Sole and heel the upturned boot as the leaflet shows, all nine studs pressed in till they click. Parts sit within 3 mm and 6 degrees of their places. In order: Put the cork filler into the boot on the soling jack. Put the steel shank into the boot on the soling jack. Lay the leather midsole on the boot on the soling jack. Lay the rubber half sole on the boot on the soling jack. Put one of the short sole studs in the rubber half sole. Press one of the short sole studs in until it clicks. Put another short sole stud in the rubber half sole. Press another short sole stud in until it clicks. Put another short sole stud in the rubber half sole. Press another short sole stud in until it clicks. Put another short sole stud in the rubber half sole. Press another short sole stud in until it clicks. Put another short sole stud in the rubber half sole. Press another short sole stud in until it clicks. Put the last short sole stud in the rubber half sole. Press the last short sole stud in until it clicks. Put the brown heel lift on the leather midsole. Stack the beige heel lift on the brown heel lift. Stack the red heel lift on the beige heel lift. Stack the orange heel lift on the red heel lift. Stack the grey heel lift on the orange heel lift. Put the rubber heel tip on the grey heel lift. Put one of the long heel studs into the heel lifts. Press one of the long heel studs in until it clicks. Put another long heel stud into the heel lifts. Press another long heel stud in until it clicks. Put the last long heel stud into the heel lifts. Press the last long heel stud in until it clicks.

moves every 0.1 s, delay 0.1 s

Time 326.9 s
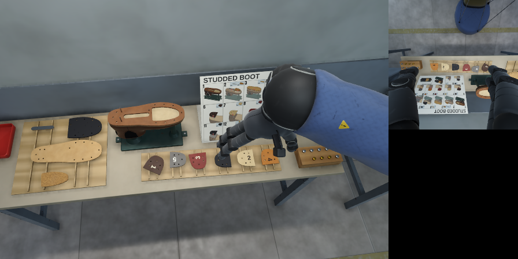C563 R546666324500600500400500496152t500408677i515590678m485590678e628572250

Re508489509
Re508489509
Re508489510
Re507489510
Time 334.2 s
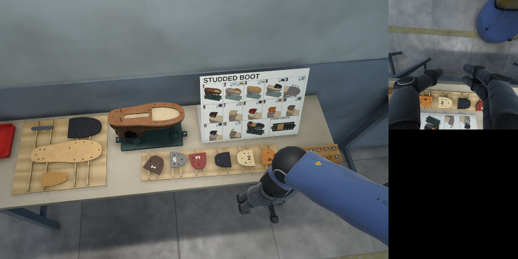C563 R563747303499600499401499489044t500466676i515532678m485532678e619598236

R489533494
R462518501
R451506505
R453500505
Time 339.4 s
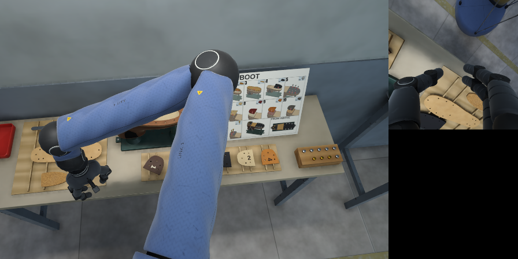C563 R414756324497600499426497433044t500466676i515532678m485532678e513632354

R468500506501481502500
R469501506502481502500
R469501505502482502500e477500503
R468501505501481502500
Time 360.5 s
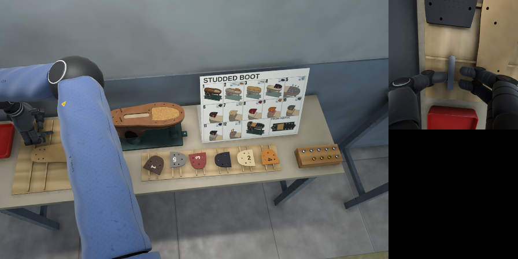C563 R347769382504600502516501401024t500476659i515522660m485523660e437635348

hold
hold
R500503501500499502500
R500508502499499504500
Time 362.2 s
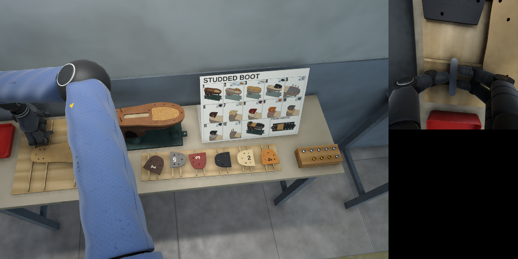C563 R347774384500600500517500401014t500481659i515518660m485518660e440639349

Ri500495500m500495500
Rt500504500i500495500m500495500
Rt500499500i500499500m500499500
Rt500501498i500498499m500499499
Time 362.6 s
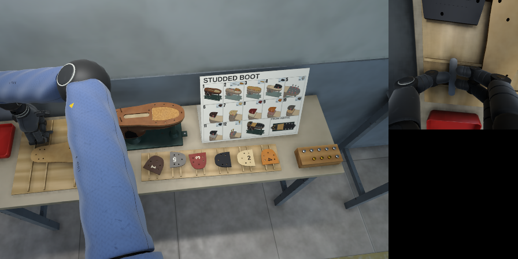C563 R347773384500600500517500401009t500483660i515514661m485514661e440639349

Rt500503497i500497498m500497498
Rt500505497i500497498m500497498
hold
R500497499t500506497i500496498m500496498
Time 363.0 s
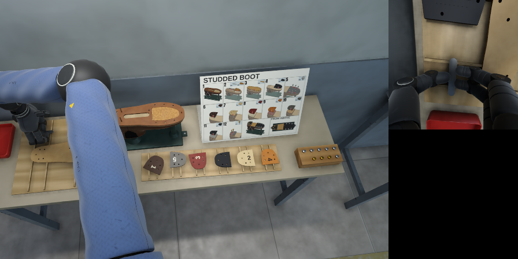C563 R347774384500600500517500401009t500482659i515513660m485514660e440639349

R500494499
R499488499e498493499
R499483499e498490500
R500482499e499490501
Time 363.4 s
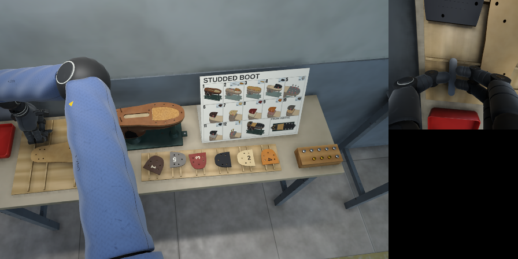C563 R347771384500600501517501401009t500483659i515514660m485514660e440637349

R500486499499500500500
R500492499
hold
R499498499
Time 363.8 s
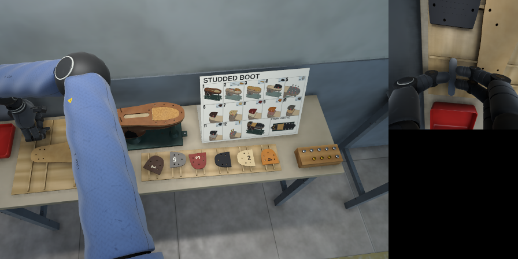C563 R348766384500600500517500401009t500483659i515514660m485514660e441633350

hold
hold
R505496498
R511492498
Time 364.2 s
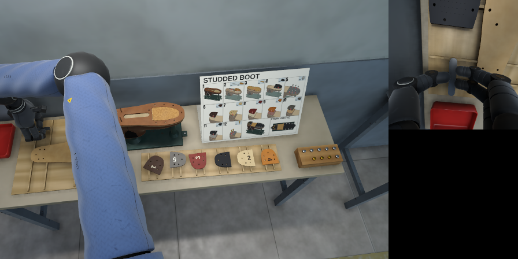C563 R347766384500600500517500401009t500483659i515514660m485514660e441633349

R521485499
R530478498
R539472499500501500500
R545469498500501500500
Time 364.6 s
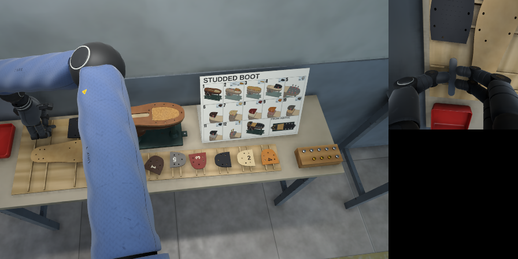C563 R358759383500600500517500401009t500483659i515514660m485514660e451628352

R547468498
R547468497e546474503
R546468498499501500500
R547467498
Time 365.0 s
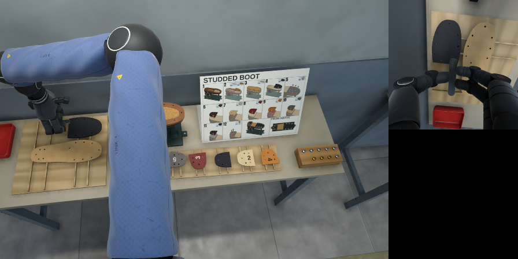C563 R378746383499600501516501401009t500483659i515514660m485514660e472617355

R546468497
R546468498
R547468498500501499500e546476492
R547467498500501500500
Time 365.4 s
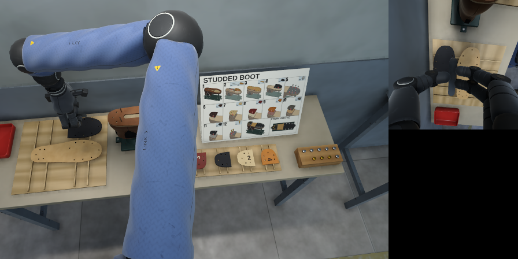C563 R398733383499600501515501401009t500483659i515514660m485514660e493607354

R547467497
R547469497
R548470498
R548472498499501499500e543482483
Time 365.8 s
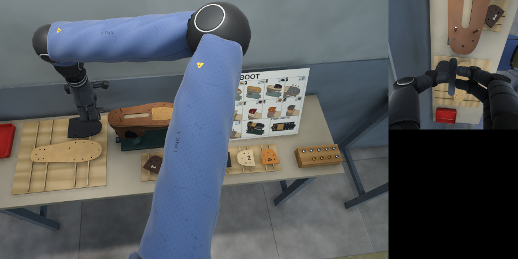C563 R418720382498600501514502401009t500483659i515514660m485514660e514597349

R551476498
R551483498500501500500
R552499498
R547515498i500495497m500497499e537510487
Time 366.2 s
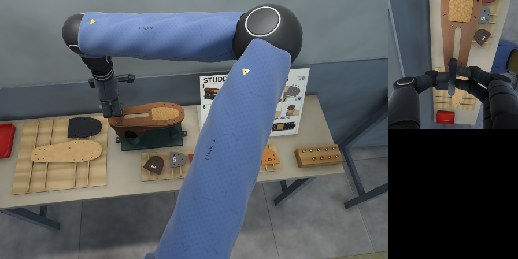C563 R440712382497600502513502401009t500483659i515514660m485514660e535591340

R536527498
R524529498500501499500
R512524498
R504515498
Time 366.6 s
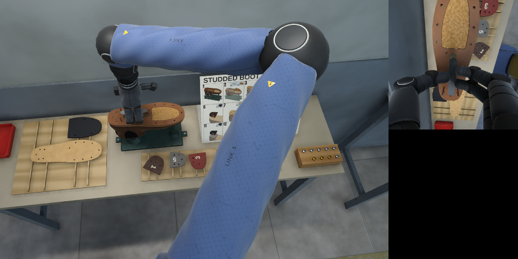C563 R454723382498600501512501401009t500483659i515514660m485514660e547597337

R500506498
hold
hold
hold
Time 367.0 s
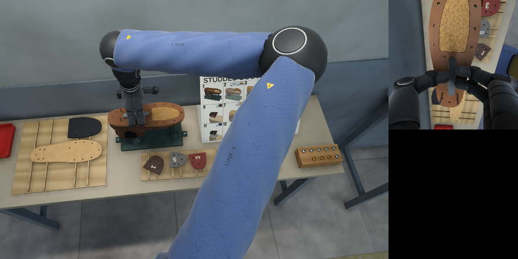C563 R455726381498600501512501401009t500483659i515514660m485514660e548600337

hold
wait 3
R498501500
R498504501
R498506501
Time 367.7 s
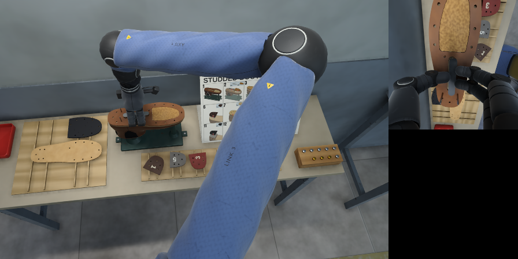C563 R455727382498600501512502401009t500483659i515514660m485514660e547600337

R498505501
hold
R499500499
hold
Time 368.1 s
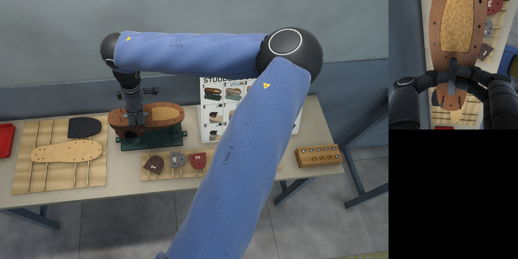C563 R454729383498600501512501401009t500483659i515514660m485514661e547601338

hold
R499498498
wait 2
R500500499
hold
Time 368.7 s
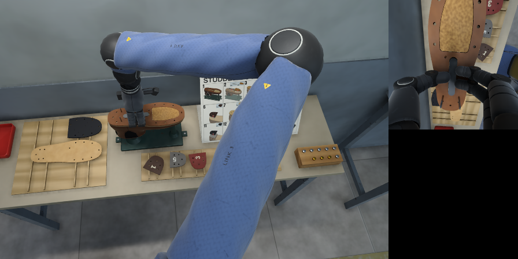C563 R454729382498600501512502401009t500483659i515514660m485514661e547601338

hold
R499499499t500505497i500496498m500498499
Rt500502499i500499499m500499500
Rt500499500i500501500m500501500
Rt500497500i500502500m500502500
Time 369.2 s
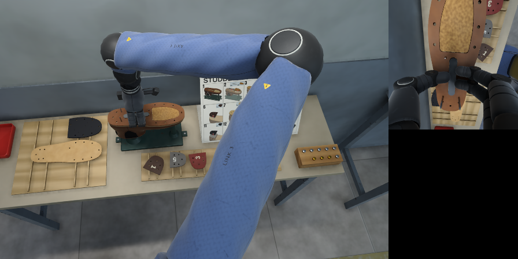C563 R454729382498600501512501401009t500483659i515514660m485514661e547602338

Rt500496500i500504500m500504500
Rm500504500
hold
Ri500502500m500503500
